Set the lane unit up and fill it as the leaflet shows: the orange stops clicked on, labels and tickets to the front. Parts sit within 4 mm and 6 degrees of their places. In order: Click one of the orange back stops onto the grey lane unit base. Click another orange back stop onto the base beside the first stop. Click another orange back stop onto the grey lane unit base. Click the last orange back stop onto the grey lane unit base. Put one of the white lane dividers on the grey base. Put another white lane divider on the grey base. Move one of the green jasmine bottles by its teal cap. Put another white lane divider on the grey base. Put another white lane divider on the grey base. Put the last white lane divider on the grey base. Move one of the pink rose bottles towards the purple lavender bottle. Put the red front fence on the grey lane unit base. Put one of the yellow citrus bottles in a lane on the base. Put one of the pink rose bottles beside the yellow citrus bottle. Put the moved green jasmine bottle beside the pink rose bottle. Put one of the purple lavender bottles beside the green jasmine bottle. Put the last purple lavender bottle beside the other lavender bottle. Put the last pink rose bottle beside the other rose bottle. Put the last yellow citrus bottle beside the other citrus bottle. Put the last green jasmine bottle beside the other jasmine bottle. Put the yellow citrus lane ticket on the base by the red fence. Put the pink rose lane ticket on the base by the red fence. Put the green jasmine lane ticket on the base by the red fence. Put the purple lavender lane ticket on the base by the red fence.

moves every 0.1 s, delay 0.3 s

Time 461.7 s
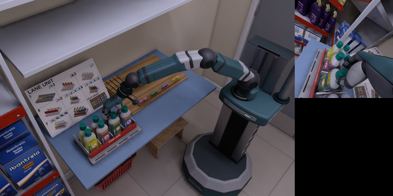C547 R454746450499600500403499477024t515526624i521566625m504566625e566677481

hold
hold
hold
hold
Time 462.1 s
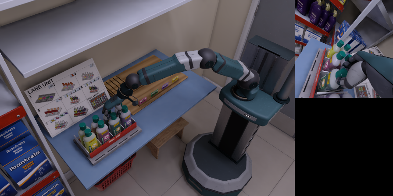C547 R454747450499600500403499477024t515526624i521566625m504566625e566677481

hold
hold
hold
hold
